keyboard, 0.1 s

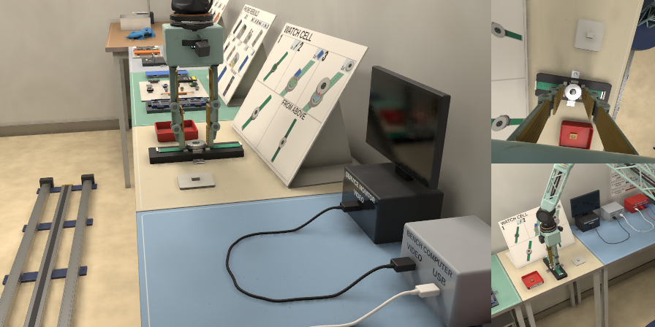R -113 365 1113, -1 100 0, -97 -1 -23, 51. Base. Camera 414, 0 36 93, 100 0 0

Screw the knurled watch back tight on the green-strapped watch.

-
